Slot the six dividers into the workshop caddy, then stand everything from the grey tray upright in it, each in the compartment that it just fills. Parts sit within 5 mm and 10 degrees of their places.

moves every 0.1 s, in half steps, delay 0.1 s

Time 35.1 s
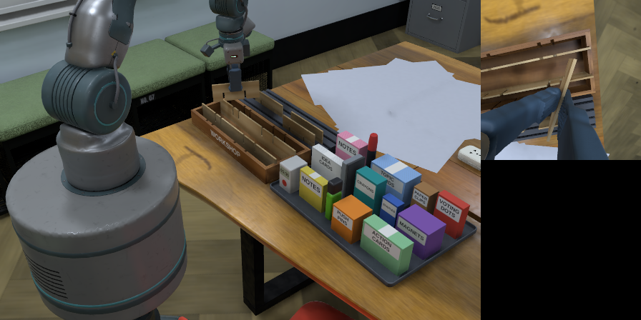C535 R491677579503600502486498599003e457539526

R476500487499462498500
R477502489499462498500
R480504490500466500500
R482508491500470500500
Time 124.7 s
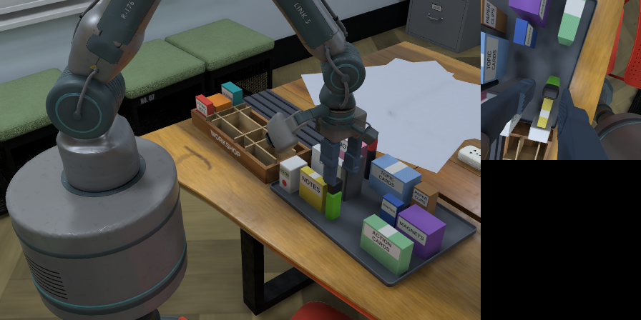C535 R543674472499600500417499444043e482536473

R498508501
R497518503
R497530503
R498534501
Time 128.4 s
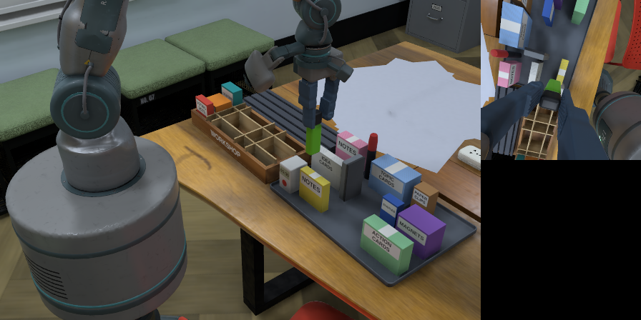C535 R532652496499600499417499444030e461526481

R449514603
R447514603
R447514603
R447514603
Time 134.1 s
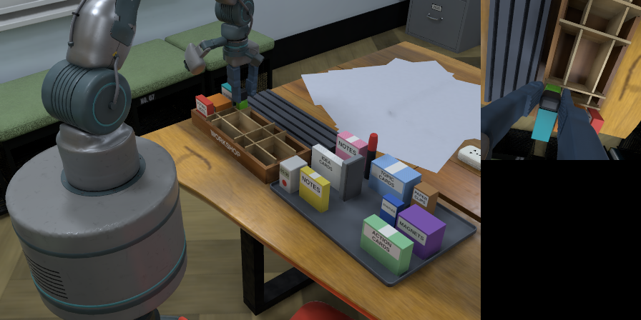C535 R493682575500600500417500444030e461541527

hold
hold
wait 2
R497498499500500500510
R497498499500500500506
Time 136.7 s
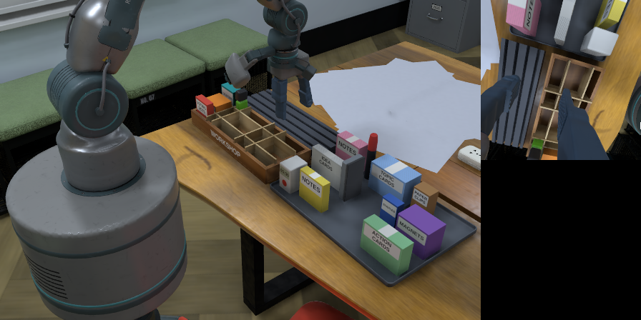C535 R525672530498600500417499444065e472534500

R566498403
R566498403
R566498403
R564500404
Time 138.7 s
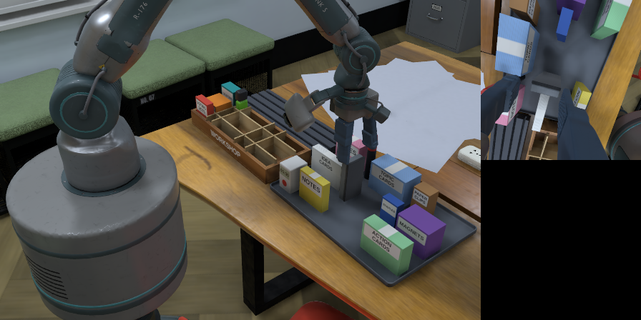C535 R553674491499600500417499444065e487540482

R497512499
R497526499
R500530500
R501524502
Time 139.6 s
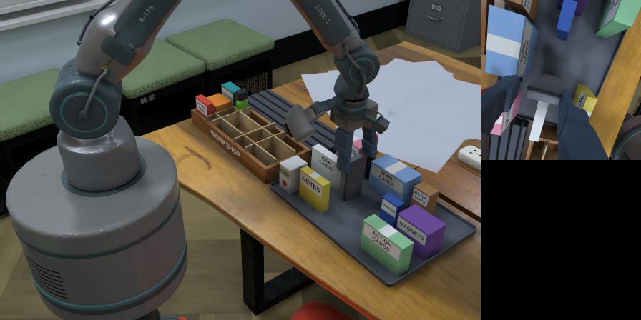C535 R553680491499600500417499444065e491544483

hold
hold
hold
R498498501502500499496
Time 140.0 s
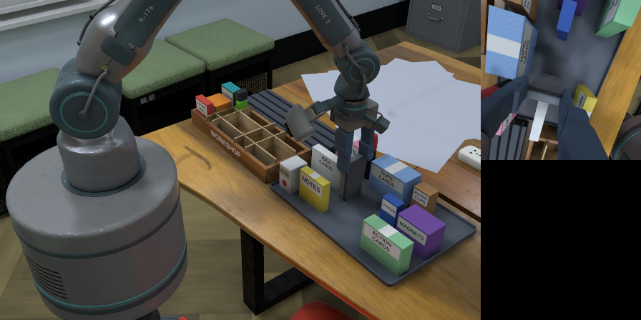C535 R553680491499600500417499444052e491544483

hold
hold
R497478499
R497456499
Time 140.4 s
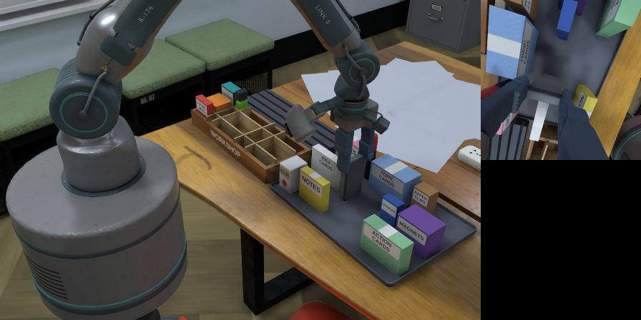C535 R553680491499600501417499444052e491544482

R496422499
R493402505
R483396517
R468406530
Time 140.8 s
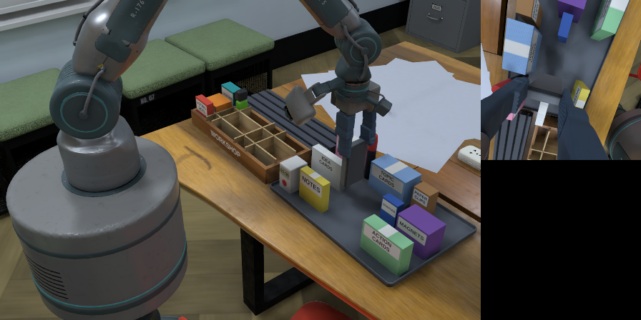C535 R553664491499600501417500444052e480535482

R451422549
R438434564
R427450576
R421464583
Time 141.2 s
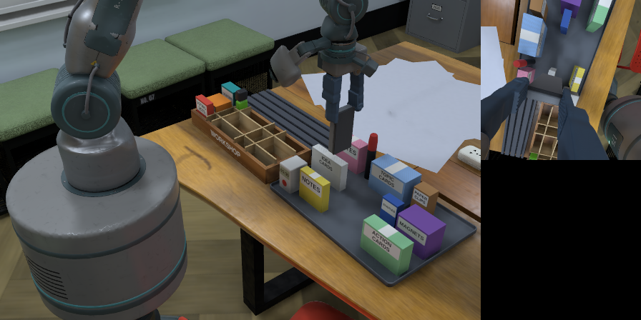C535 R543649502500600500417500444052e466528484

R418476586
R416482587
R416486587
R414488587
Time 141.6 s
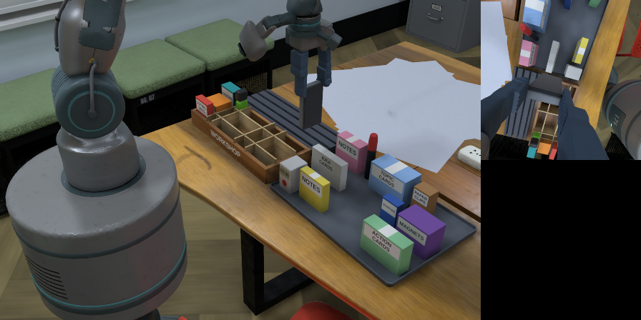C535 R529645517500600500417499444052e457525487

R414488587
R416488588
R416490588
R416492588
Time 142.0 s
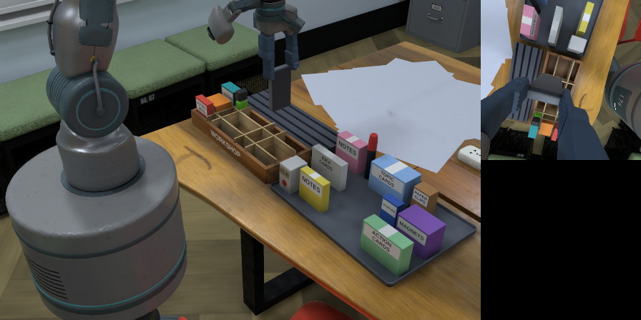C535 R510642537500600499417499444052e447522491

R414496587501498502500
R416502587
R418514586
R423526582
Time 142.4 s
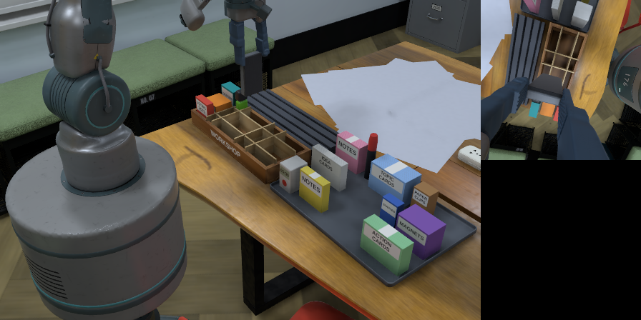C535 R495642552500600498417499444052e444522494

R435544569
R451558553
R469572532
R483578519
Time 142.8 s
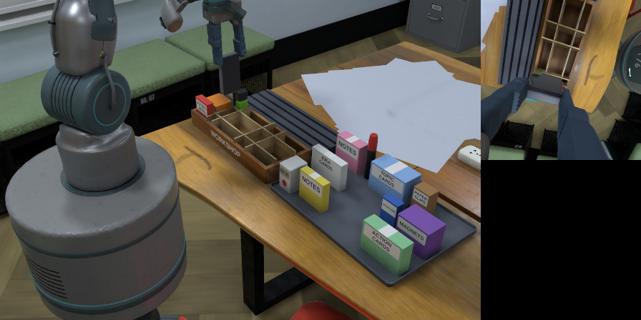C535 R482650566500600498417499444052e444525504

R494568506
R498548501
R499524498
hold
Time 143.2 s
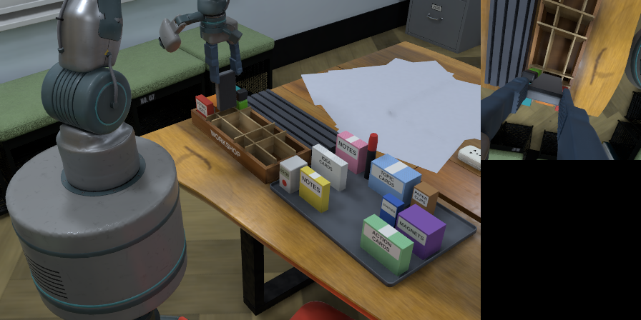C535 R480664568499600499417499444052e448529513

hold
hold
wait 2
R501498496
hold
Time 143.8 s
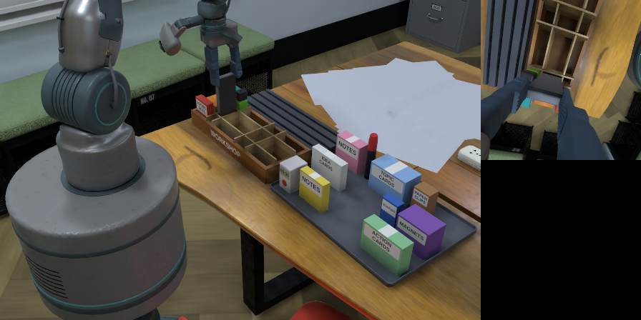C535 R480665568499600499417499444052e448530513

hold
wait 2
R499500498
R499504498
R499506498
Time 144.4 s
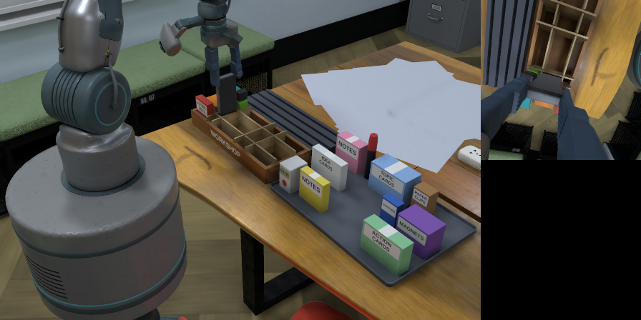C535 R480665568499600499417499444052e448530513

R499508498
R499510498
R499510498
R499510498
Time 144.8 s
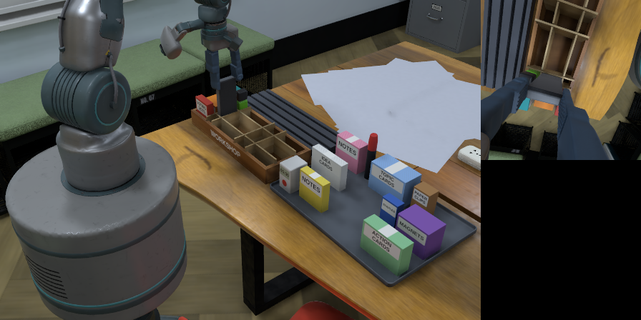C535 R480668568499600499417499444052e449530515

R499510498
R499510498
R497510499
R497508499
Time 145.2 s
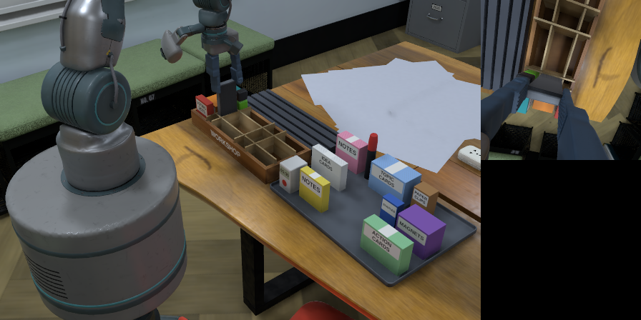C535 R480670568499600499417499444052e450532517

R499508498
R499508498
R499508498
R499508498
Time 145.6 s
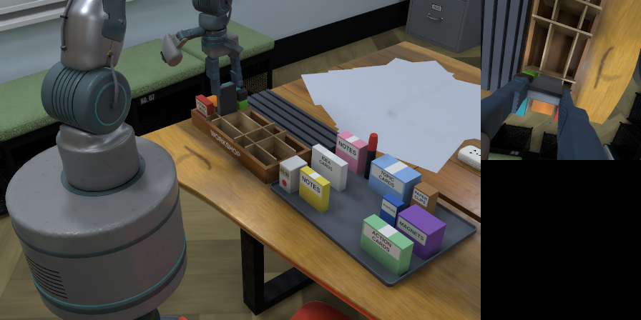C535 R480672568499600499417499444052e451532518

R499506498
R499506498
R500506500
R500508500
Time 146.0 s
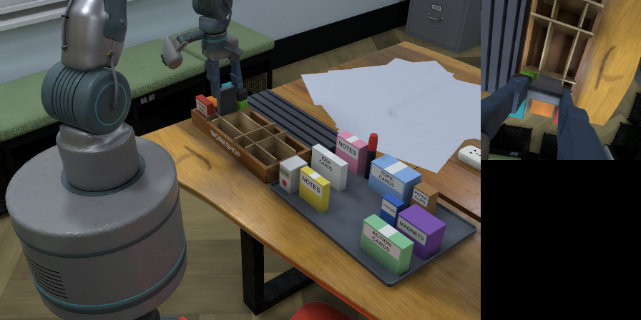C535 R480674568499600499417499444052e452533519

R499508498
R499508498
hold
hold
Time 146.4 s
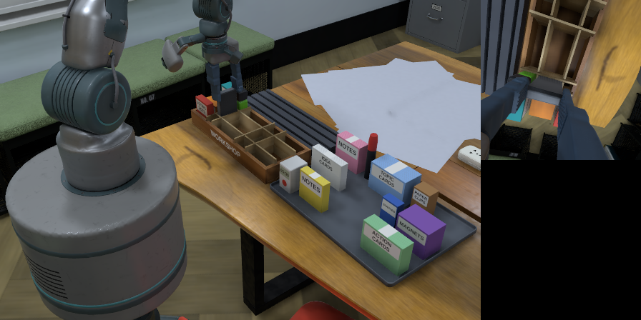C535 R480676568499600499417499444052e452534520

hold
hold
R499498498500500500510
R499498498500500500506
hold
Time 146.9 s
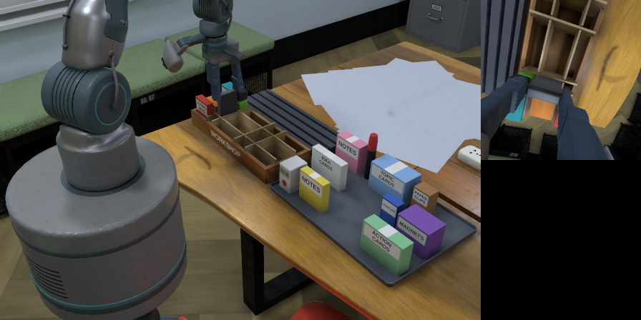C535 R480676568499600499417499444062e452534520

hold
hold
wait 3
R497484497
R497470497
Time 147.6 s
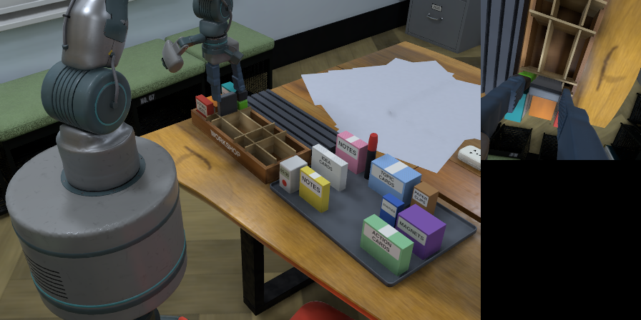C535 R480676568499600499417499444058e452534520

R500460494
R509462490
R531470479
R553482464500500500475
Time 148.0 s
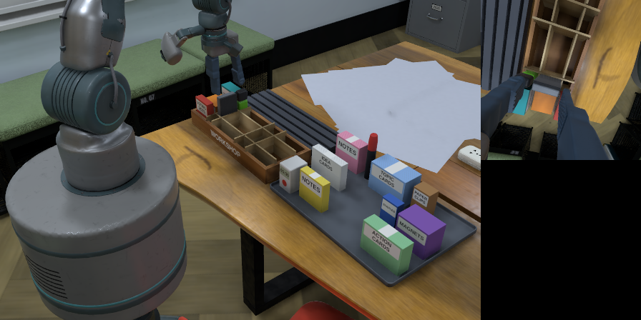C535 R481670567499600499417499444058e450531516

R575490448
R589496439
R596496435
R598498434
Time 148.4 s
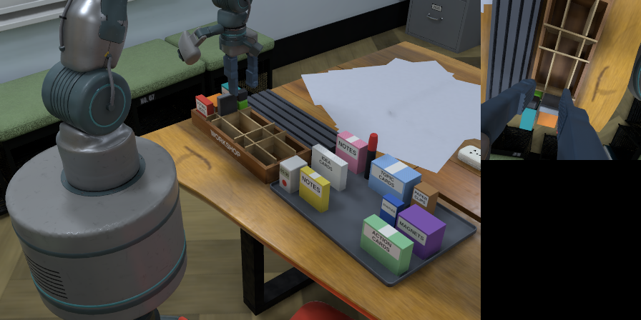C535 R495668558499600500418499443033e456531511

R598496434
R596498435
R596496435
R596498435
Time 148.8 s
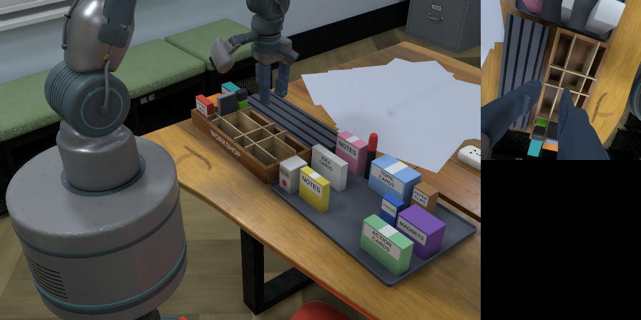C535 R517668544498600500418498443033e468533504

R596496435
R596498435
R596496435
R596498435
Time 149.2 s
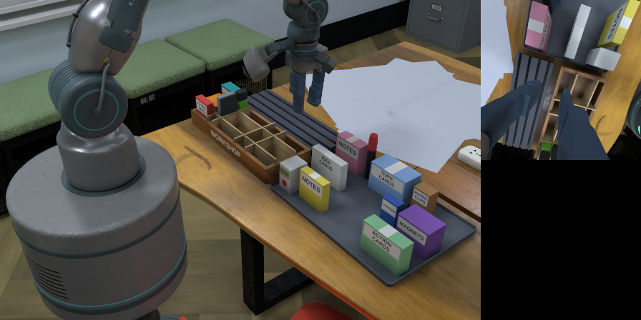C535 R534667533498600500417498444033e475536500

R597496437
R595498437
R595500437
R589502439
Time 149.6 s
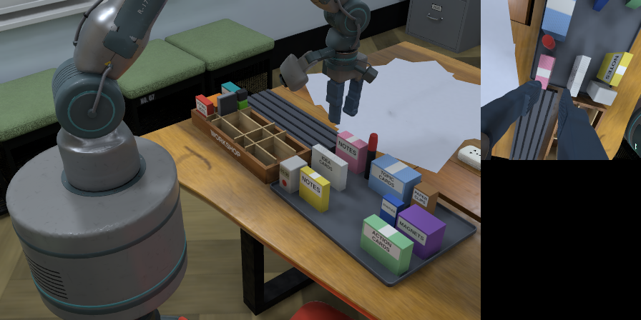C535 R557667518498600500418498443033e489544494

R568504453
R544506468
R520504485
hold
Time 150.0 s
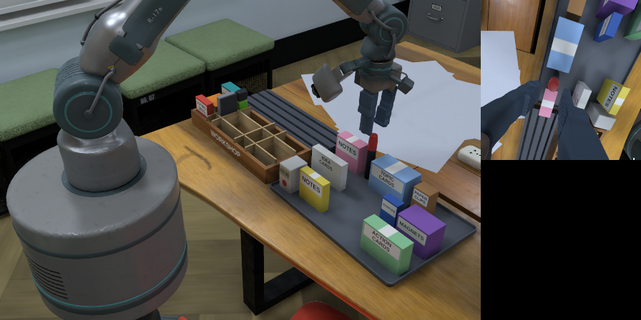C535 R569669510498600500418498444033e495548491

hold
hold
hold
hold
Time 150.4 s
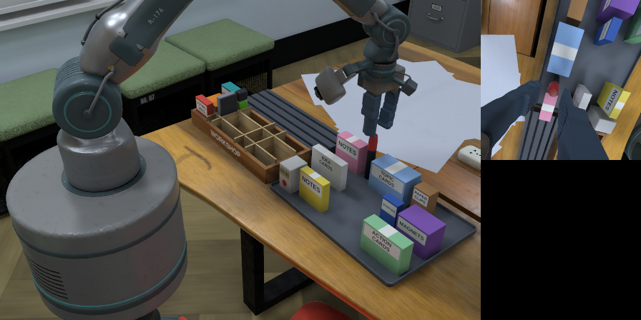C535 R570669509499600500417499444033e495549491

R496496501
R494496502
hold
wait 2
R500506500
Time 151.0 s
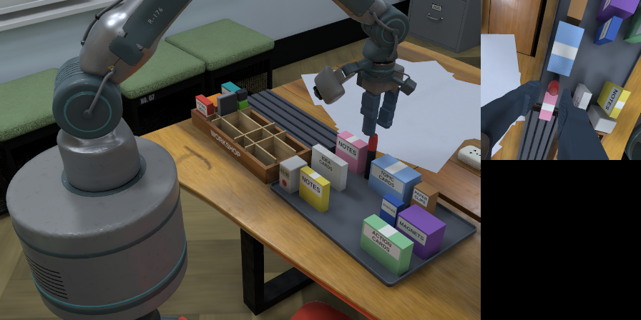C535 R570669510499600500417499444033e495549491

R500516500
R500526500
R498530501
R498526501
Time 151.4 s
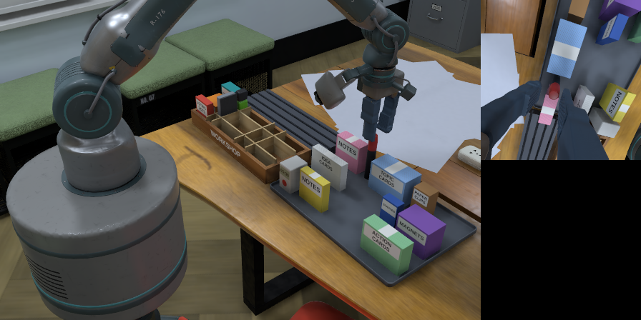C535 R570673510499600500417499444033e497550491

R501514502
R501504502
hold
hold
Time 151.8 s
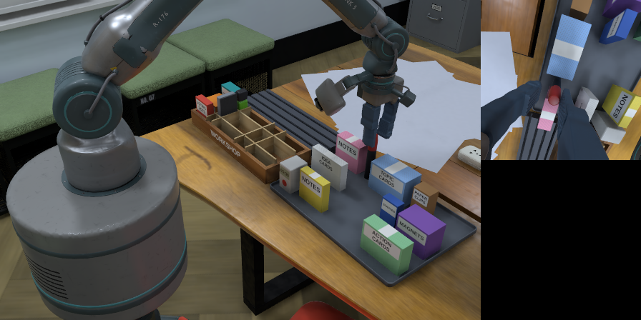C535 R571676510499600500417499444033e499552492

R497496499502502499483
hold
R497498499500500500500
hold
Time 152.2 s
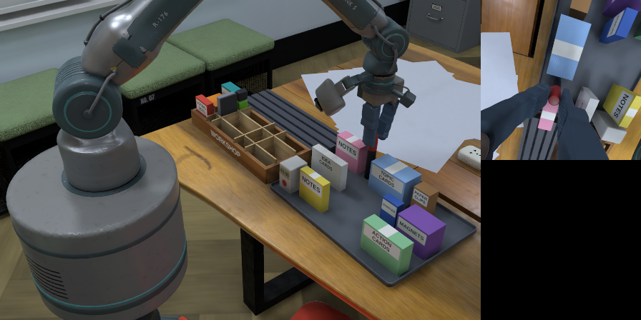C535 R571676510499600500417499444019e499552492

hold
R496498499500500500497
R496498499500500500497
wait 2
R497480499
R497458499
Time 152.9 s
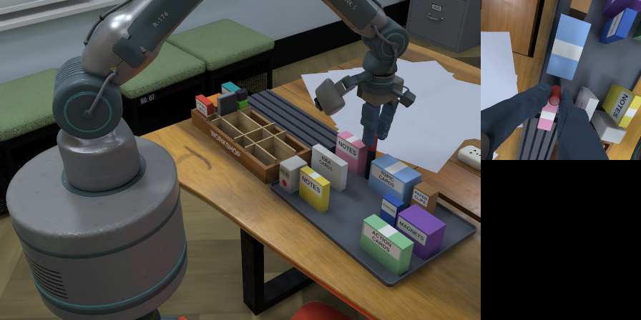C535 R571676510499600500417499444018e499552492

R498424501
R496404501
R486402507
R471418514
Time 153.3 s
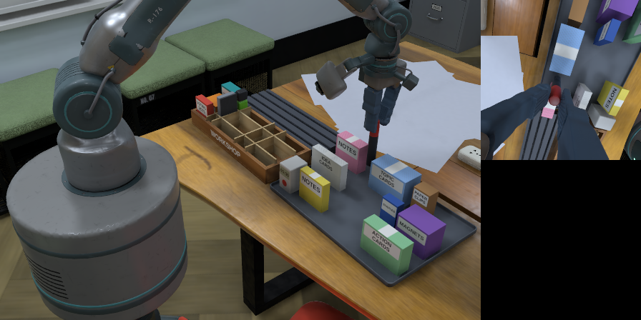C535 R571664510499600500417499444018e493547491

R448434527
R428446538
R411458548
R404472553
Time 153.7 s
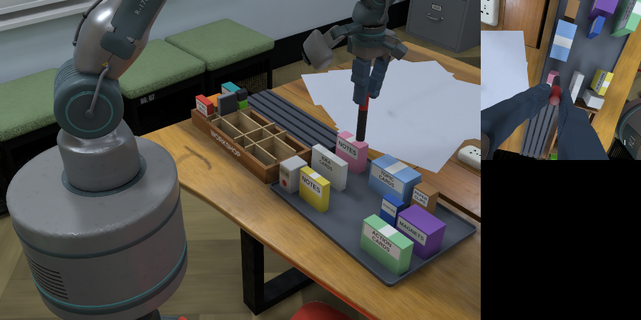C535 R562650515499600500417499444018e482538491

R399482556
R399486556
R397488557
R397488557
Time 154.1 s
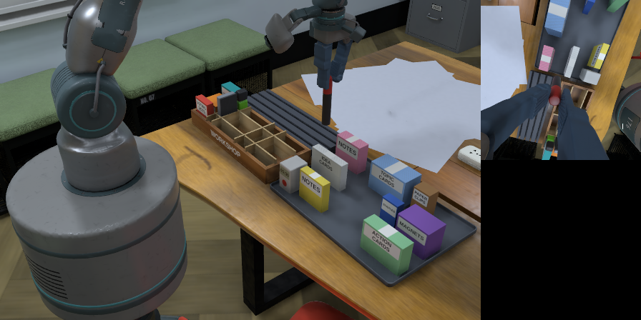C535 R542646526499600499417499444018e468530493

R397488557
R397488557
R397488557
R397488557
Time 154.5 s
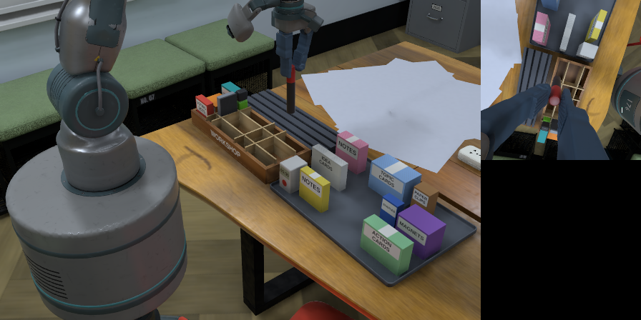C535 R519643539499600499417499444018e453525494

R398488559
R398488559
R397490557
R399494556
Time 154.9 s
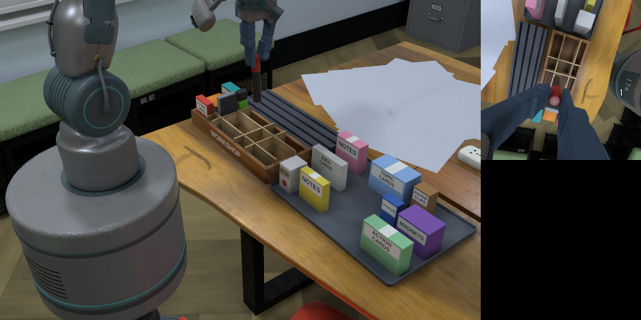C535 R501642549500600499417499444018e446523494

R403506555
R410518551
R427534540501500504500
R449548529
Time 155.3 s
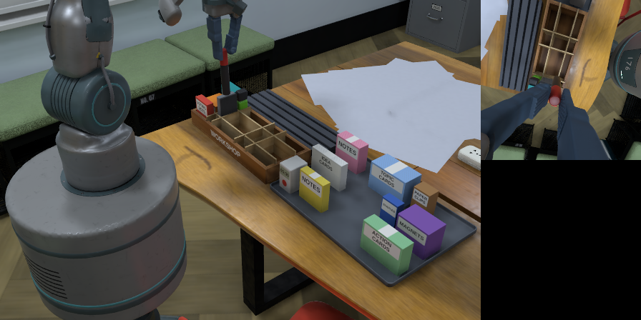C535 R482643560500600499417499444018e440522496

R472562516
R487570507
R496560501
R497544499
